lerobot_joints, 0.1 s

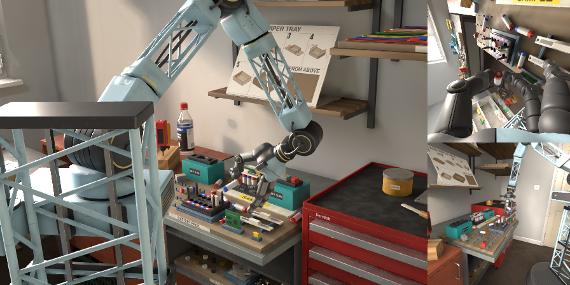R joints 29 49 -25 115 66 76 13, 523 -243 1034, 33 72 -61, -28 -54 -79, 12, tips 0 -19 175, 30 98 176, 0 16 178, -30 95 176. Torso joints 667. Base. Camera -934 -416 1633, 94 16 -31, 16 -99 -4
{"j1.pos": 29.4, "j2.pos": 49.0, "j3.pos": -25.1, "j4.pos": 115.3, "j5.pos": 66.3, "j6.pos": 76.5, "j7.pos": 12.6, "grip.pos": 8, "thumb_x.pos": 0.0, "thumb_y.pos": -19.3, "thumb_z.pos": 175.1, "index_x.pos": 30.3, "index_y.pos": 98.1, "index_z.pos": 175.5, "middle_x.pos": 0.0, "middle_y.pos": 15.8, "middle_z.pos": 177.6, "ring_x.pos": -30.3, "ring_y.pos": 95.3, "ring_z.pos": 176.3, "t1.pos": 667.0, "forward.pos": 0.0, "left.pos": 0.0, "turn_left.pos": 0.0}

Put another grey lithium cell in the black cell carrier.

{"j1.pos": 30.4, "j2.pos": 48.6, "j3.pos": -21.0, "j4.pos": 115.2, "j5.pos": 65.8, "j6.pos": 76.2, "j7.pos": -2.5, "grip.pos": 0, "thumb_x.pos": 0.0, "thumb_y.pos": -4.8, "thumb_z.pos": 168.6, "index_x.pos": 30.3, "index_y.pos": 98.0, "index_z.pos": 175.6, "middle_x.pos": 0.0, "middle_y.pos": -9.2, "middle_z.pos": 166.4, "ring_x.pos": -30.3, "ring_y.pos": 95.0, "ring_z.pos": 176.5, "t1.pos": 667.0, "forward.pos": 0.0, "left.pos": 0.0, "turn_left.pos": 0.0}
